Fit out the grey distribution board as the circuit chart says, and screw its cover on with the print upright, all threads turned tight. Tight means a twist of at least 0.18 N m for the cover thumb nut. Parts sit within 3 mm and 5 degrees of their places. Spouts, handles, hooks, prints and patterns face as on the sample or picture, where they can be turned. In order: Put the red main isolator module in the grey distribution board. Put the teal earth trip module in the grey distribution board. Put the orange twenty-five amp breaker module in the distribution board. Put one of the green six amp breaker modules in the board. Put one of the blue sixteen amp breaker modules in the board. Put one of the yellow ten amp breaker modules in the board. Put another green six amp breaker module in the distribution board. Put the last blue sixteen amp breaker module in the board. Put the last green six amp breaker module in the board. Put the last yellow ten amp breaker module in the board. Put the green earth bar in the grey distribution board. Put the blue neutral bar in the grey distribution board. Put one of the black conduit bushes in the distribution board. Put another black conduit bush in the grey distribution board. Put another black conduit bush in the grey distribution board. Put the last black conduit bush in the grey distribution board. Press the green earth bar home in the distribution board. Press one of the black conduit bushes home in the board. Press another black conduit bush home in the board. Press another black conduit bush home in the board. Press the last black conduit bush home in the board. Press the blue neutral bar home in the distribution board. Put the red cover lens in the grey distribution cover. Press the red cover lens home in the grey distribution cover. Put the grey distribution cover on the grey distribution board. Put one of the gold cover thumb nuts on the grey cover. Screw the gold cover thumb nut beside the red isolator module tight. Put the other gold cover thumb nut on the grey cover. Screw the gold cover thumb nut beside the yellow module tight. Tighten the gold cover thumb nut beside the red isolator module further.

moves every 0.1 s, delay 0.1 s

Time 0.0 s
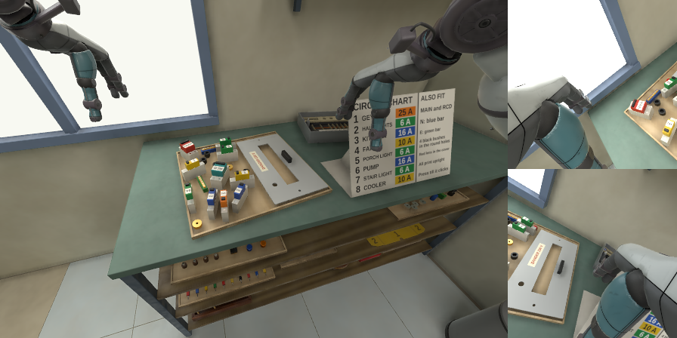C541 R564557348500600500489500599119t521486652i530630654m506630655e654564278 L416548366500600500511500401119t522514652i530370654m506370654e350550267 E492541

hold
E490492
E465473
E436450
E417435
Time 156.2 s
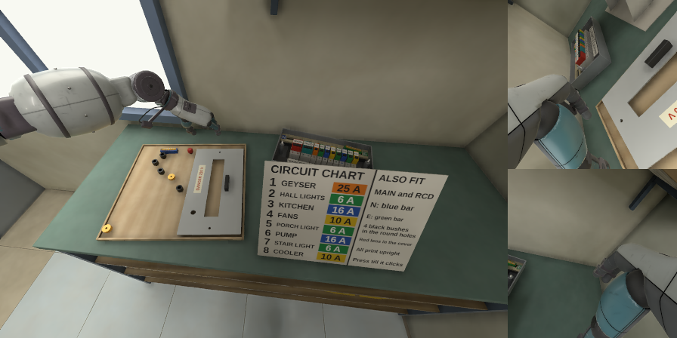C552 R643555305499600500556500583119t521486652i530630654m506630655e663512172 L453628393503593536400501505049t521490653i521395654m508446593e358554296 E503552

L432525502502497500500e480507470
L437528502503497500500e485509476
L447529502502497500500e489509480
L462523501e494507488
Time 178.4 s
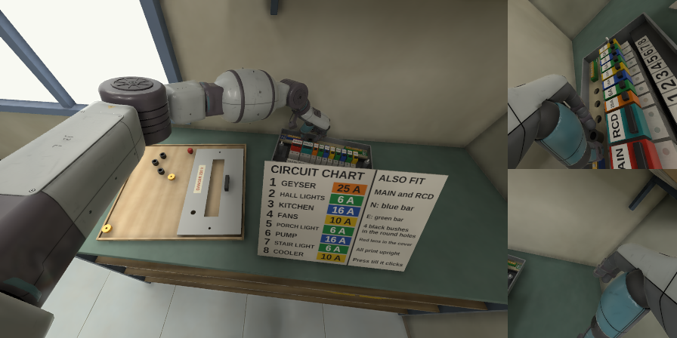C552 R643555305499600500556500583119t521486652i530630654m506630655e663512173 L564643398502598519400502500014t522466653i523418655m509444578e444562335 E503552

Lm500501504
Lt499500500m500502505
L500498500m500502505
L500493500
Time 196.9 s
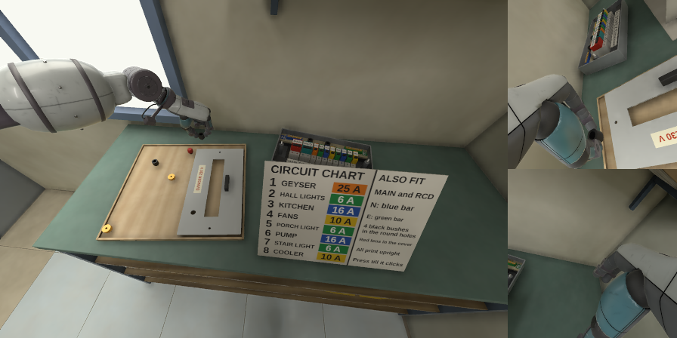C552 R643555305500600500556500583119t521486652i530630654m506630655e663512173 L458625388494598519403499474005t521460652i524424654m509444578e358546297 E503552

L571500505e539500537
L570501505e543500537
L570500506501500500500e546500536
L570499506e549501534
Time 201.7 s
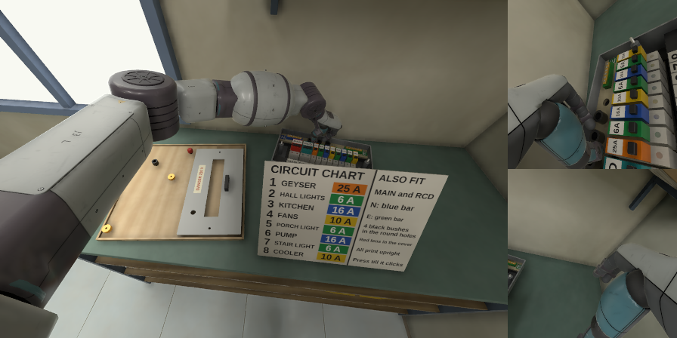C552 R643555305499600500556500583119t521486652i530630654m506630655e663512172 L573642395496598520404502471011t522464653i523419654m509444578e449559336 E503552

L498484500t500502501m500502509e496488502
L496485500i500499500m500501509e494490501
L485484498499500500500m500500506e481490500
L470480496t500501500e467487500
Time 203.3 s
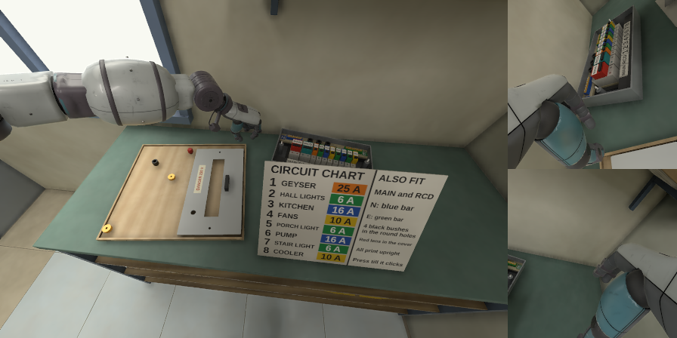C552 R643555305499600500556500583119t521486652i530630654m506630655e663512172 L493628386496598520404502473014t521467653i523418655m509446592e376547314 E503552

L429501491e458498459
L429501490e461498458
L428501490499500501500e464499457
L429501490499501501500e468501457
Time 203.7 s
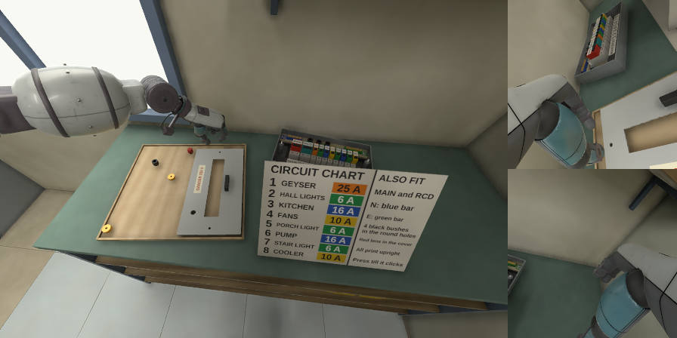C552 R643555305499600500556500583119t521486652i530630654m506630655e663512172 L463628383496598520404501473014t521467653i523418655m509446592e357546296 E503552

L430501491e472500458
L430504491e476500460
L431511492e480503463
L434519491e484504468
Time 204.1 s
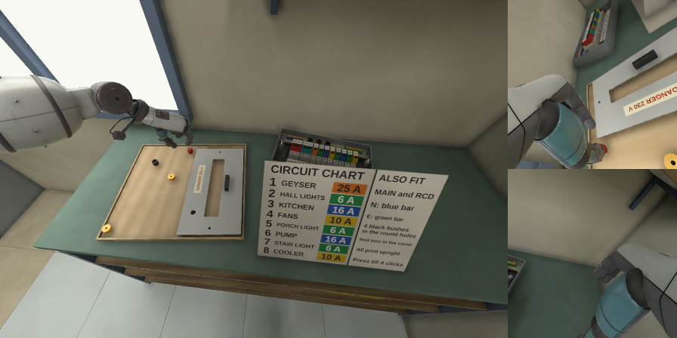C552 R643555305499600500556500583119t521486652i530630654m506630655e663512172 L432629379496598520403501474014t521467653i523418655m509446592e344546278 E503552

L444524492e489504476
L457523495500500501500
L474518498
L488512498
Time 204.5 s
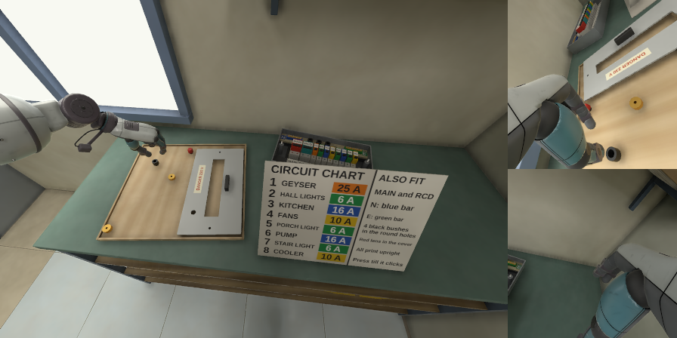C552 R643555305499600500556500583119t521486652i530630654m506630655e664512172 L408638376496598520403501474014t521467653i523418655m509446592e338548267 E503552

L497504500
L500501500
hold
hold
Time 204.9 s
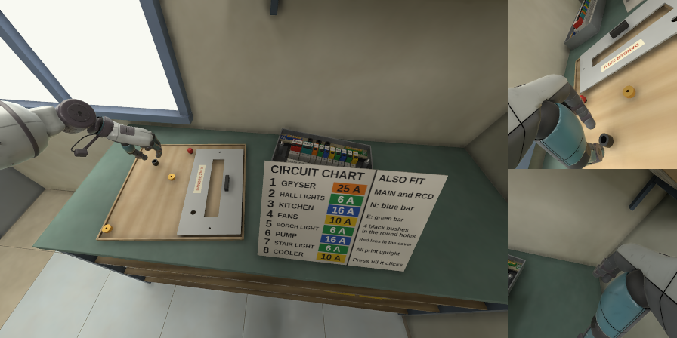C552 R643556305499600500556500583119t521486652i530630654m506630655e663512172 L404641376495598520403500474014t521467653i523418655m509446592e338549266 E503552

L500505500t500502500i499498500
L500511500
L501515500
L500515500500501500500i500499500m499499501
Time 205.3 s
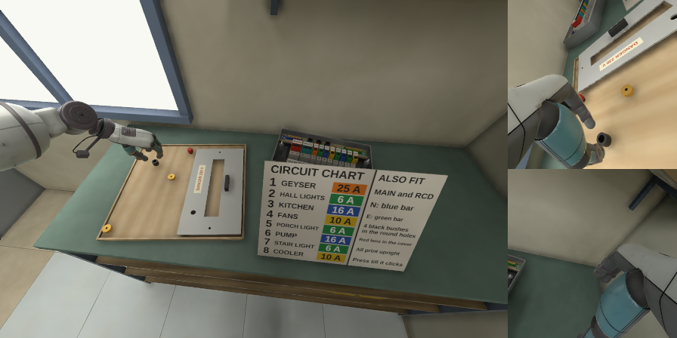C552 R643555305500600500556500583119t521486652i530630654m506630655e663512173 L404644376495598520403500474016t521468653i523416655m509446592e338550267 E503552

L500511500
L500507500
L500503500
hold
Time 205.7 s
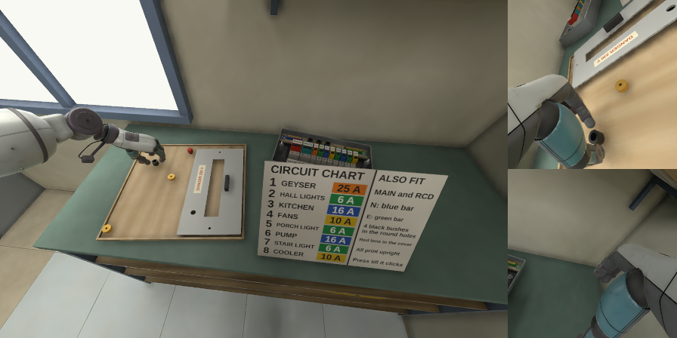C552 R643555305500600500556500583119t521486652i530630654m506630655e663512172 L404649376495598520403500475017t521468653i523415655m508445593e339552268 E503552

hold
Lt500497500i500501500
L500500500500499501500t500494500i500505500
Li501508500
L500500500500500500500t500495500i500505500
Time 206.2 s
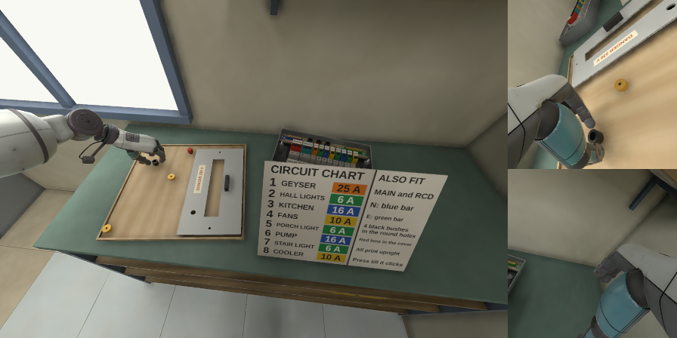C552 R643555305500600500556500583119t521486652i530630654m506630655e663512173 L404649376494598520403500474014t521466653i523417655m508445593e339552268 E503552

Lt500495500i500505500
Lt500497499i500503499m500500499
Lt501492497i501509497m500500496
Lt502486495i503514495
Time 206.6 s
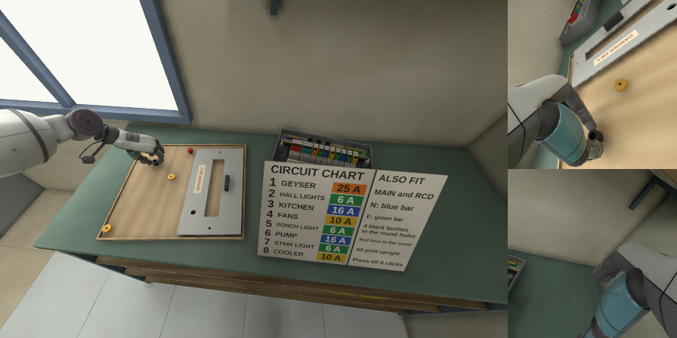C552 R643555305499600500556500583119t521486652i530630654m506630655e663512173 L404649376494598520403500474008t521462654i523422655m508445593e339552268 E503552

Lt502485495i503514495m501500496
Lt502485496i502514496m501500496
Lm500500496
Lm500500496
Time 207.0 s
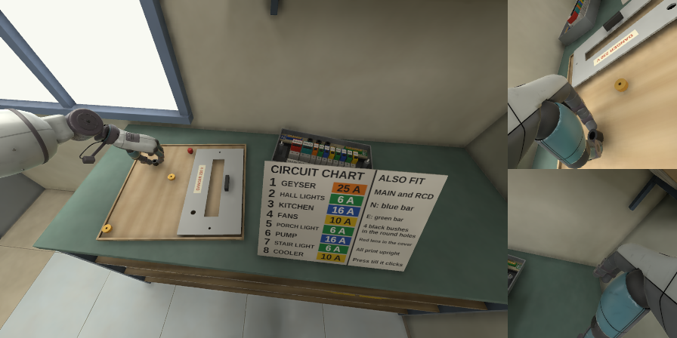C552 R643555305499600500556500583119t521486652i530630654m506630655e663512173 L404649376494598520403500474006t521461652i524423654m509445588e339552268 E503552

Lm500500496
hold
Lm500500496
hold
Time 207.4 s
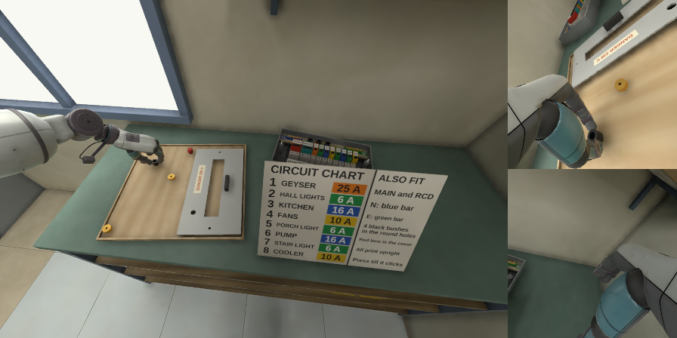C552 R643555305500600500556500583119t521486652i530630654m506630655e663512173 L404649376494598520403500474006t521461653i524423654m509445583e339552268 E503552

hold
L500494500m500499498
L501485500
L508472501e498489498
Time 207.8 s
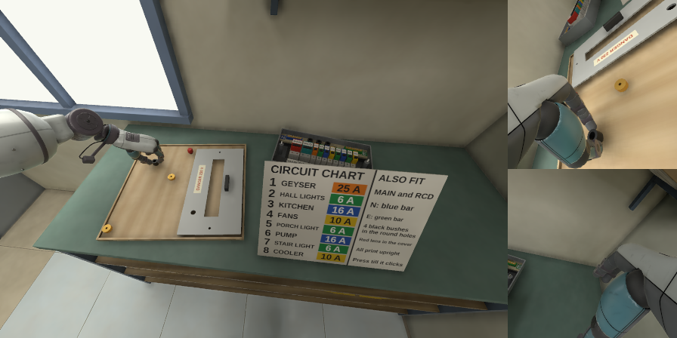C552 R643555305499600500556500583119t521486652i530630654m506630655e663512172 L404648376494598520403500474006t521461653i524423654m509445579e339552268 E503552

L517462502e499487501
L534457503e502488507
L550460504e507490517
L562472506e513493528
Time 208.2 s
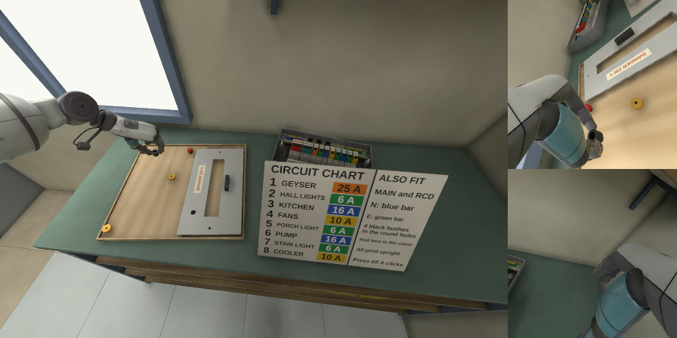C552 R643555305500600500556500583119t521486652i530630654m506630655e664512173 L412633376494598520403500474006t521461653i524423654m509444578e339547268 E503552

L568486507500499500500e518497535
L570495508e522499539
L570498507e526498542
L570500506e529499543
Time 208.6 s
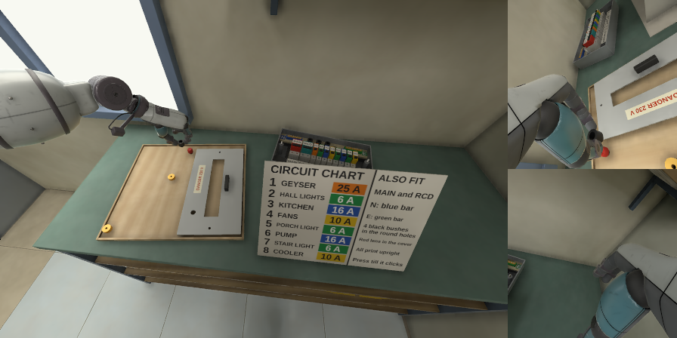C552 R643555305500600500556500583119t521486652i530630654m506630655e663512173 L441625379494598520404499473006t521461653i524423654m509444578e346545282 E503552

L570500506e533501543
L571499506e537502543
L571499507e540501542
L570501507500499499500e543502541
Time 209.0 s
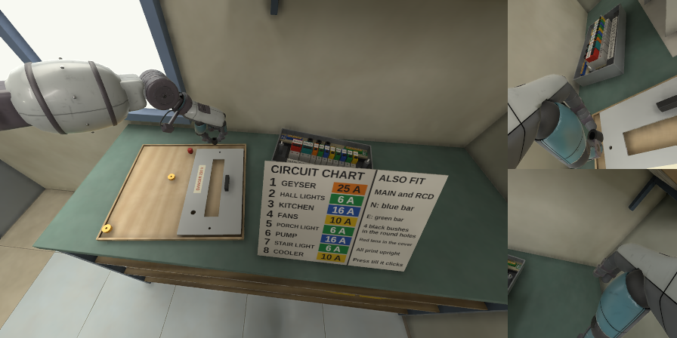C552 R643555305500600500556500583119t521486652i530630654m506630655e663512173 L472625381494598519404499473006t521461653i524423654m509444578e361544301 E503552

L570500507e546502539
L570500506e549503537
L570500507501500500500e552503535
L570501506e555504532
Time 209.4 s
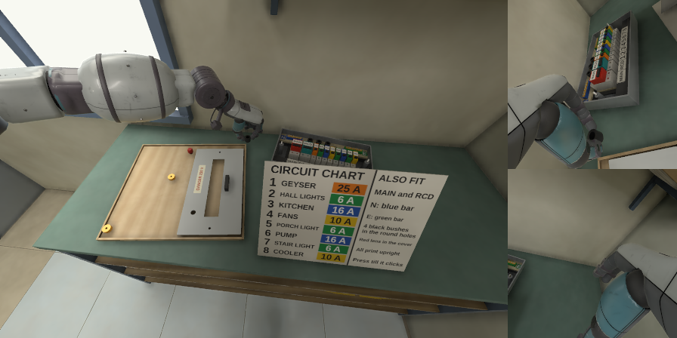C552 R643555305500600500556500583119t521486652i530630654m506630655e663512173 L502625383494598519404499473006t521461653i524423654m509444578e382545318 E503552

L570500506e557504529
L570499507e560504526
L570501507e561506522
L570499507501499499500e562505518
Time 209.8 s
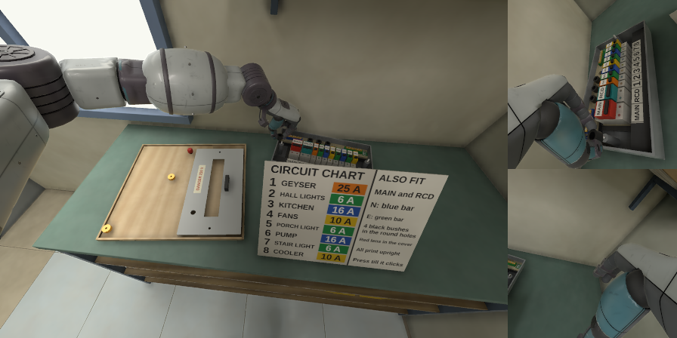C552 R643555305500600500556501583119t521486652i530630654m506630655e663512173 L533625385493598518404499472006t521461653i524423654m509444578e407547331 E503552

L570500507e564505515
L570503507e567507511
L569508507e568510506
L564517507e565514501
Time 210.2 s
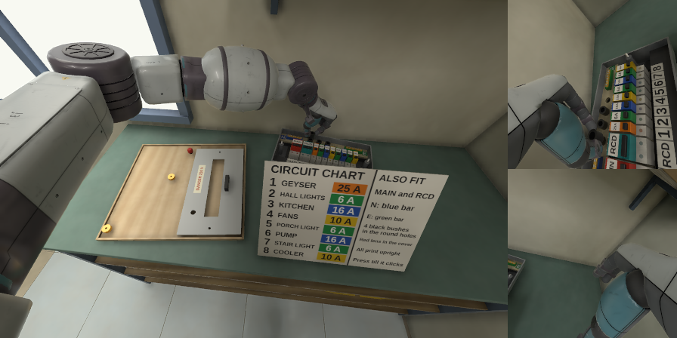C552 R643555305500600500556500583119t521486652i530630654m506630655e663512173 L564625387494598518404499472006t521461653i524423654m509444578e436549337 E503552

L555526506e560519498
L539528505
L523525504
L509518503
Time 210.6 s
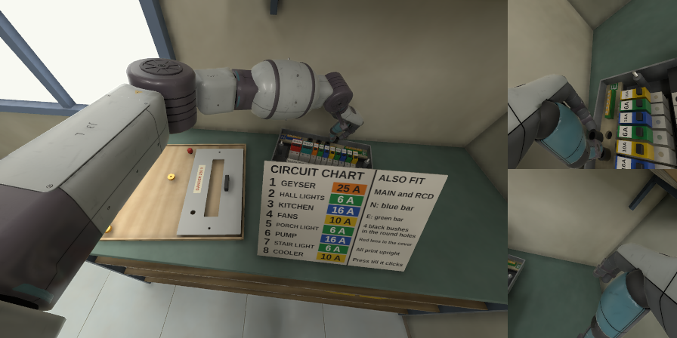C552 R643555305500600500556501583119t521486652i530630654m506630655e663512173 L588635389494598518404499472006t521461653i524423654m509444578e461556335 E503552

L501511501
L498504501
hold
hold
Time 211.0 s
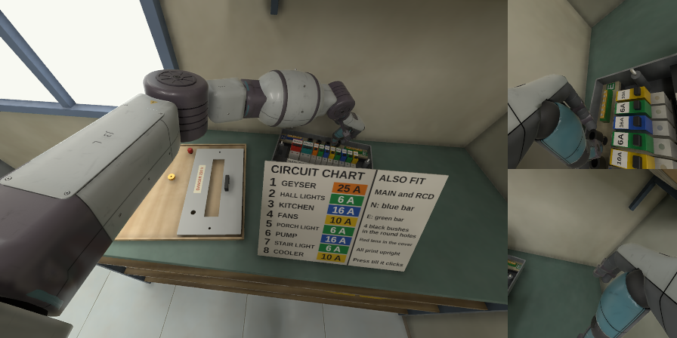C552 R643555305500600500556500583119t521486652i530630654m506630655e664512172 L591640389494598519404500472006t521461653i524423654m509444578e465559334 E503552

hold
L499503499500500499500
L499505499501499498500
L499506499
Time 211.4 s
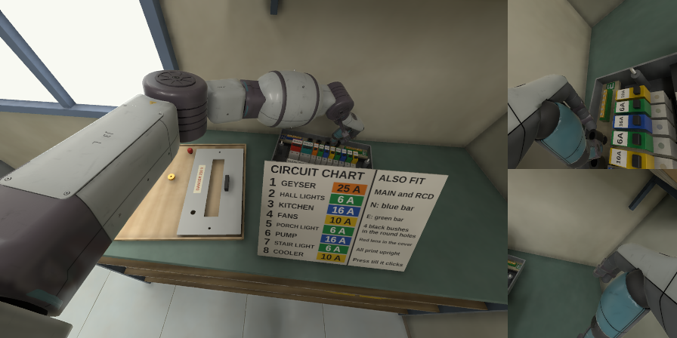C552 R643555305499600500556500583119t521486652i530630654m506630655e663512172 L590640389495598519404500472006t521461653i524423654m509444578e464560334 E503552

L500506500
L500505500
L501503500
hold
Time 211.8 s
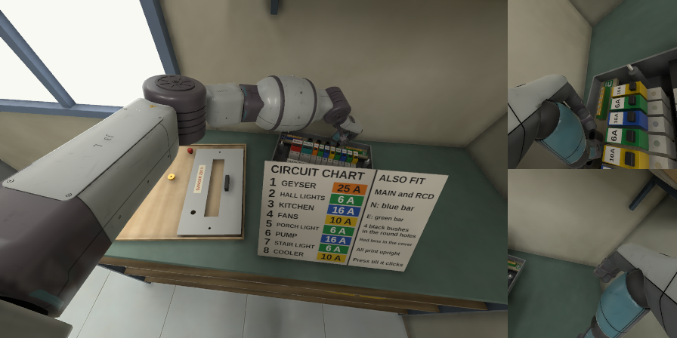C552 R643555305500600500556500583119t521486652i530630654m506630655e663512172 L590643389496598520404502471006t521461653i524423654m509444578e464562334 E503552

L500500500
hold
hold
Lt502493498i501507498
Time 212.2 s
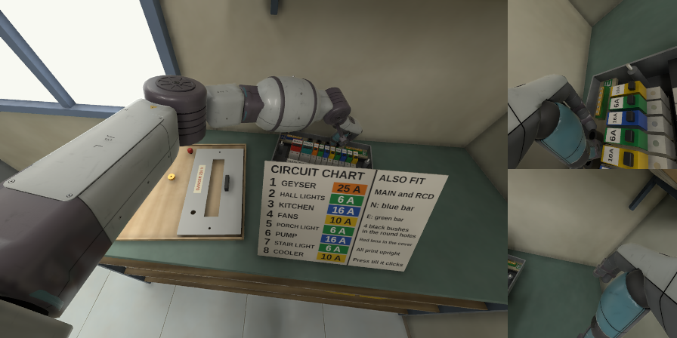C552 R643555305500600500556500583119t521486652i530630654m506630655e663512172 L590643389496598520404502471006t521461653i524423654m509444578e464562334 E503552

Lt500501500i500501500
Li500499500
hold
Lt500500499i500499500
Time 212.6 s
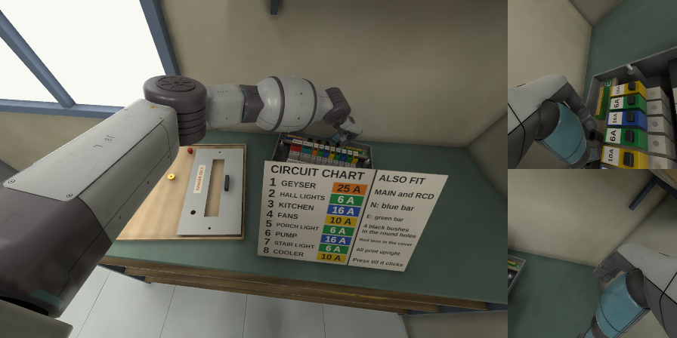C552 R643555305499600500556500583119t521486652i530630654m506630655e663512172 L590643389496598520404502471009t521463653i524422655m509444578e464562334 E503552

Lt500501500i500499500
Lt500503500i500498500
Lt500502500
Lt500502500m500501504
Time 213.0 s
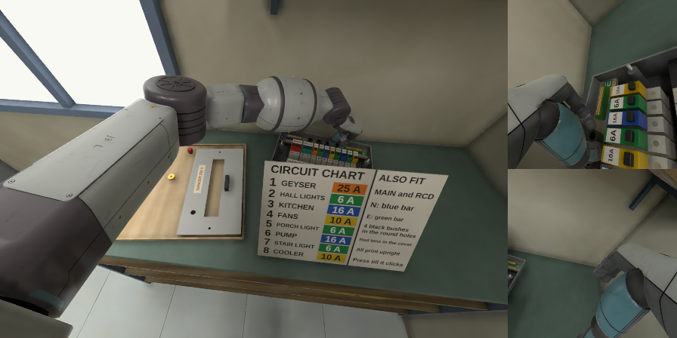C552 R643555305499600500556500583119t521486652i530630654m506630655e663512172 L590643389496598520404502471012t521464653i523420655m509444578e464562334 E503552

Li499499500m500500507
Li499499500m500500507
Li500499500m500499505
L500498500t501501501i500499500m500500503
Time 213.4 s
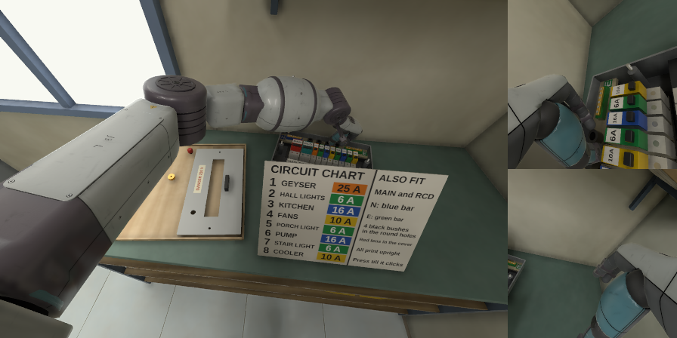C552 R643555305499600500556500583119t521486652i530630654m506630655e663512172 L590643389496598520404502471013t521465653i523418655m509445586e464562334 E503552

L500493500m500500503
L500488500
L500484500m499500503e498488502
L500486500
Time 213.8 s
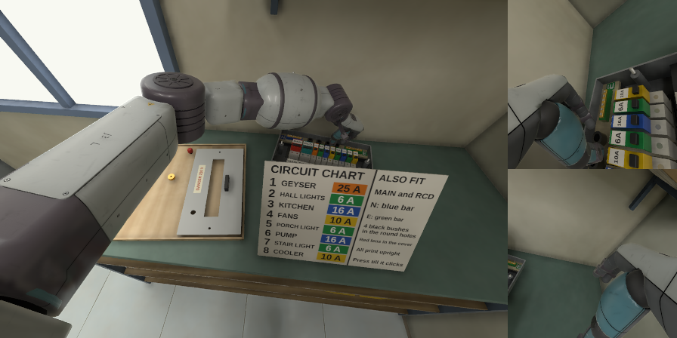C552 R643555305499600500556500583119t521486652i530630654m506630655e663512172 L590640389496598520404502471015t522466653i523417655m509444589e464560334 E503552

L500491500m500500502
L500497500m500501502
L499498501
L499499500
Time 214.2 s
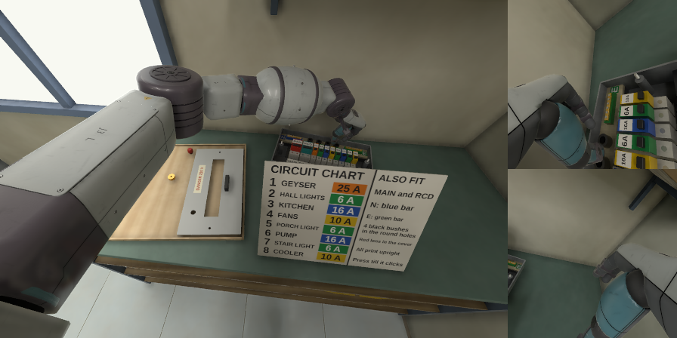C552 R643555305499600500556500583119t521486652i530630654m506630655e663512173 L590636389496598520404502471014t522467654i523417655m508445592e463558335 E503552

Lm500500501
hold
hold
L505497499498501500500t500495500i500503500
L511494498496502499500t500494500i501505500
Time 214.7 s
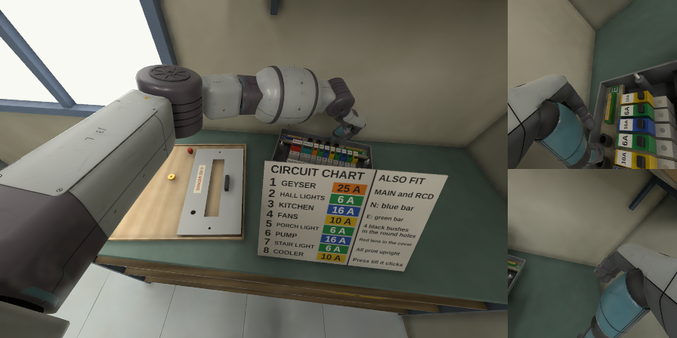C552 R643555305500600500556500583119t521486652i530630654m506630655e663512173 L590636389496598520404502471014t522467654i523417655m508446593e463557335 E503552

L522495496492504498500t500494500
L530500495489505498500t499495500i500505500e533524490
L530508494489504498500t500495500i500504500e538528488
L525514495491504499500t500495500i500505500
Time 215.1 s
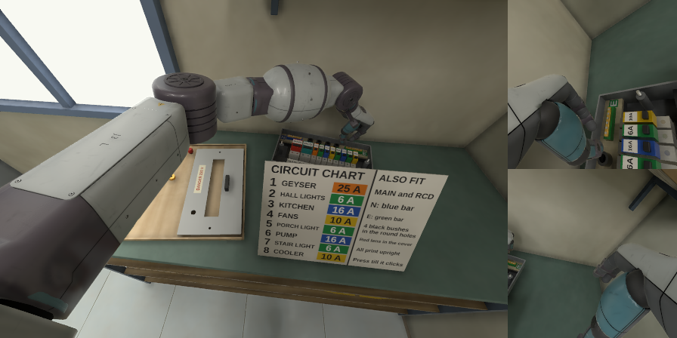C552 R643555305500600500556500583119t521486652i530630654m506630655e664512173 L599634387499600509403501476005t522460654i524423655m508446593e472562333 E503552

L516510498495503499500t500496500i501505500
L507507498498501499500t500499500i500501500
Lt500494498i501505498m500500499
L500501500t500499500i500501500m500501500
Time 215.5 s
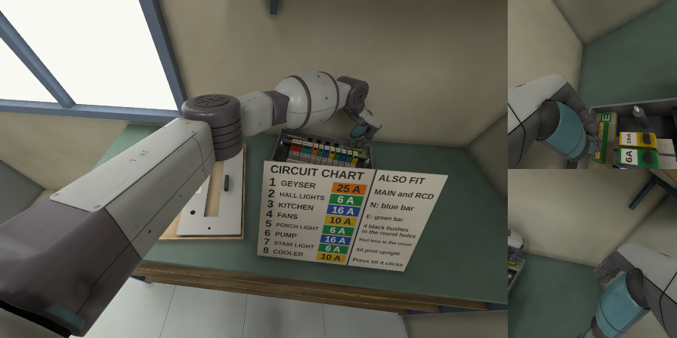C552 R643555305499600500556500583119t521486652i530630654m506630655e663512172 L606639385500600500402500480000t522455654i524428655m508446593e482568328 E503552

Lt500497499i500503500m500500499
Lt500492498i501507498m500500497
Lt501485495i502514495m500501496
L500503500t500504501i500498501m500500501
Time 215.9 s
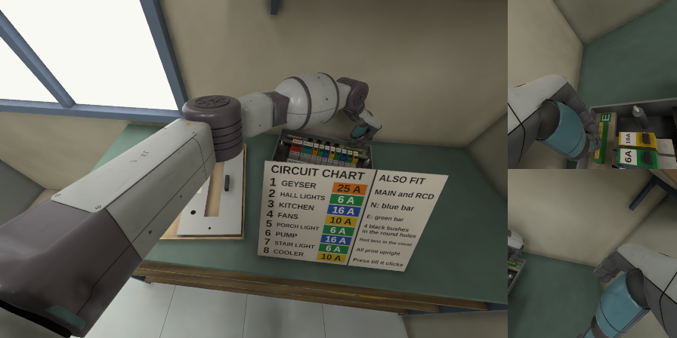C552 R643555305500600500556500583119t521486652i530630654m506630655e663512172 L606639385500600500402500480000t522450652i525432654m508446591e483569328 E503552

L500506499499500501500m500500503
L500510499
L500513500500500500500
L500521500i500498501
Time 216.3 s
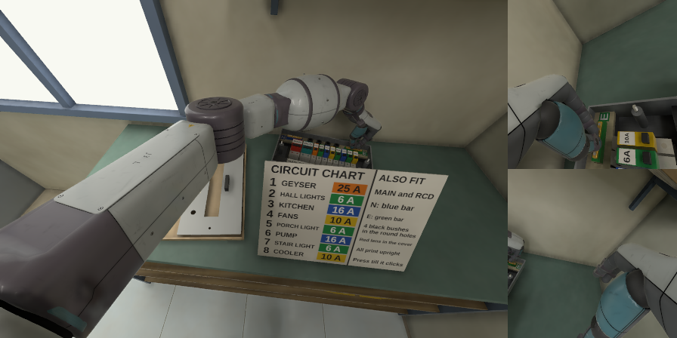C552 R643555305500600500556500583119t521486652i530630654m506630655e664512173 L607640385500600499402500480000t522453653i525432654m508446593e484569328 E503552

L499527500i499496501
L499529500t500499500i499495502
L499527500i499494502
L499518500i499493502
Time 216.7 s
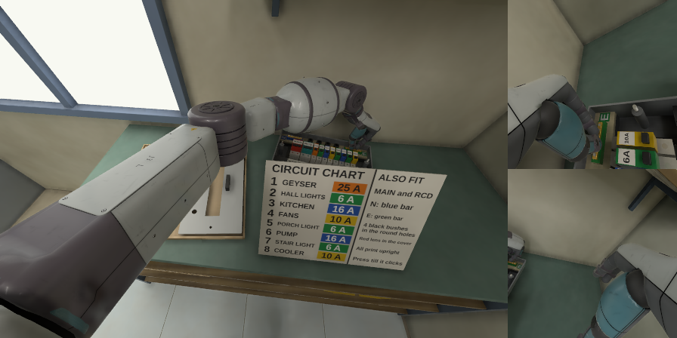C551 R644555306500600500556500583119t521486652i530630654m506630655e665512174 L608641387501600500402501479000t521454653i525433654m508446593e486571328 E503552

L499507499e496497502
L499501499i499492502
L497496500i499492502
L484493504i499492502
